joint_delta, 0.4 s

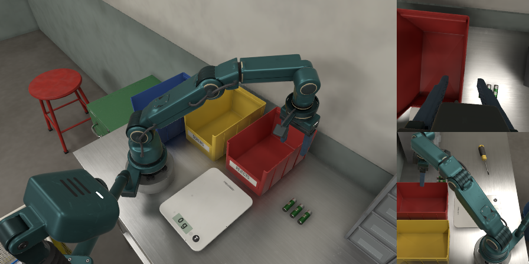R joints -2 45 40 9 87 -43, 402 7 159, 15 15 -98, 71 -71 0, 52. Camera 186 -504 715, -5 70 -72, 100 7 -1

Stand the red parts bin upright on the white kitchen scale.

R489513625508357489500
